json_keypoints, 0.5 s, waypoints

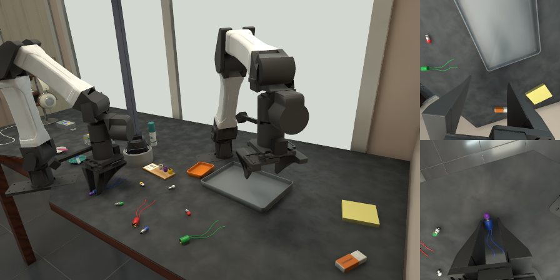R 177 -129 12, 2 -3 -100, -77 -63 1, 31. L 397 294 110, 2 0 -100, 1 100 0, 75. Camera 947 42 444, -90 21 -38, 25 97 -5
{"right": {"points": [174.2, -125.1, 132.2, 196.2, -113.2, 12.1, 157.2, -145.2, 12.4]}, "left": {"points": [395.2, 294.2, 230.4, 397.8, 341.7, 110.4, 397.1, 246.7, 110.4]}}

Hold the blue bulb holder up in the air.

{"right": {"points": [174.2, -125.1, 132.2, 185.7, -121.9, 12.2, 167.8, -136.5, 12.3]}}
